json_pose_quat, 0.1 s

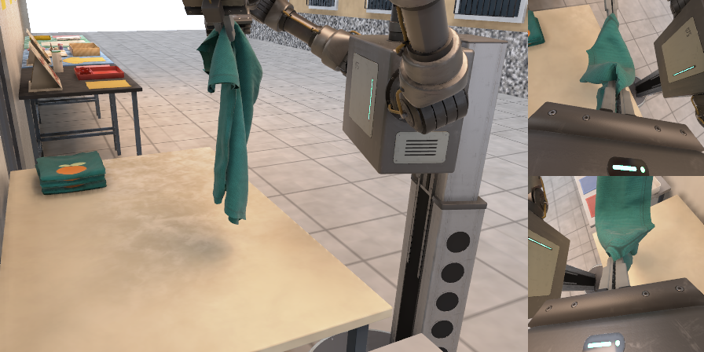R 442 -40 449, -15 73 -67, 98 17 -4, 2. L 459 170 508, -19 -67 -71, -97 24 4, 5. Base. Camera 458 1121 583, -7 -93 -36, -100 7 1
{"right": {"position": [0.442, -0.040, 0.449], "rotation": [0.323, -0.596, -0.693, -0.246], "gripper": 0.002}, "left": {"position": [0.459, 0.170, 0.508], "rotation": [0.307, 0.576, -0.725, 0.220], "gripper": 0.005}, "base": [0.000, 0.000, 0.000]}

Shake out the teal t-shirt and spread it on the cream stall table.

{"right": {"position": [0.455, -0.060, 0.475], "rotation": [0.282, -0.631, -0.680, -0.245], "gripper": 0.000}, "left": {"position": [0.464, 0.174, 0.506], "rotation": [0.277, 0.622, -0.695, 0.232], "gripper": 0.000}}
